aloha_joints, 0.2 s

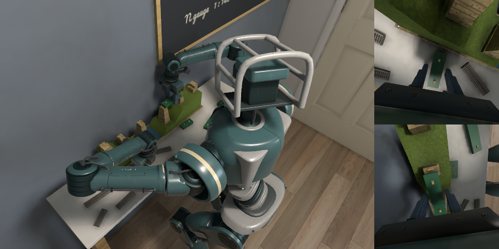R joints 98 30 -95 97 97 -89 -24, 462 -102 147, 0 0 -100, -100 0 0, 42. L joints 100 50 -123 133 -115 68 98, 351 191 25, 19 3 -98, 16 -99 0, 42. Torso joints 329. Base. Camera -199 566 1034, 42 -51 -75, -74 -67 3
[1.751, 0.868, -2.155, 2.317, -2.008, 1.185, 1.704, 0.38, 1.712, 0.529, -1.657, 1.697, 1.693, -1.546, -0.414, 0.38, 0.329, 0.000, 0.000, 0.000]

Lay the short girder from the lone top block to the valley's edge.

[1.748, 0.857, -2.179, 2.315, -2.040, 1.170, 1.727, 0.02, 1.719, 0.528, -1.651, 1.696, 1.700, -1.554, -0.414, 0.38, 0.328, 0.000, 0.000, 0.000]
